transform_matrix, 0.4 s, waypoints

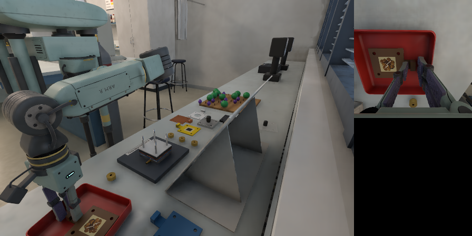R 592 -285 27, 0 0 -100, -98 -22 0, 22. Base. Camera 953 -372 386, -52 75 -42, 82 57 -1
matrix: 0.220 -0.975 -0.001 0.592 -0.975 -0.220 -0.001 -0.285 0.001 0.001 -1.000 0.027; gripper: 0.022
base: 0.000 0.000 0.000

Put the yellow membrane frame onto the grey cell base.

matrix: 0.221 -0.975 -0.001 0.592 -0.975 -0.221 -0.002 -0.282 0.001 0.001 -1.000 0.043
base: 0.000 0.000 -0.001
